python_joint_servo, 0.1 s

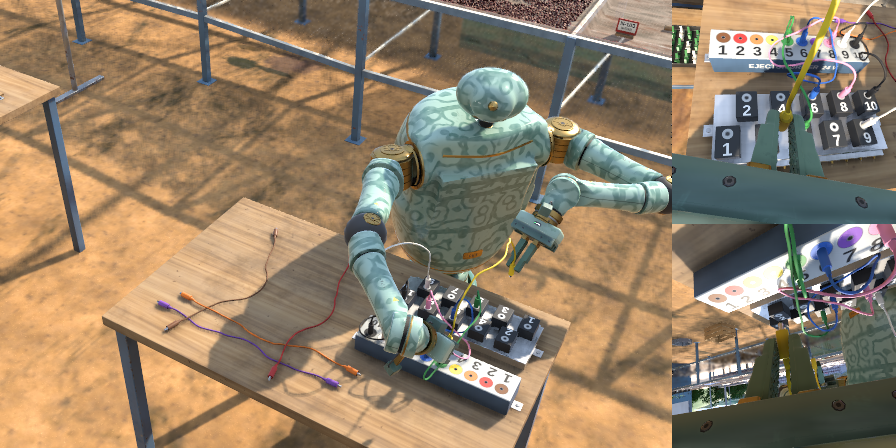R joints 110 39 -110 39 -81 138 16, 572 -312 177, -33 69 -64, -90 -43 1, 12. L joints 98 31 -80 135 79 -71 65, 406 -50 187, 32 -69 -65, -91 -42 0, 12. Torso joints 241. Base. Camera 1541 -961 1341, -74 30 -61, 34 94 4
right.servo_j([1.926, 0.682, -1.920, 0.678, -1.420, 2.403, 0.286])
right.gripper.move(0.012)
left.servo_j([1.703, 0.539, -1.397, 2.353, 1.379, -1.240, 1.135])
left.gripper.move(0.012)
torso.move(0.241)
base.move(0.000, 0.000, 0.000)

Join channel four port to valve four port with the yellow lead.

right.servo_j([1.842, 0.702, -1.874, 0.718, -1.378, 2.276, 0.343])
right.gripper.move(0.000)
left.servo_j([1.583, 0.508, -1.453, 2.325, 1.215, -1.221, 1.124])
left.gripper.move(0.000)
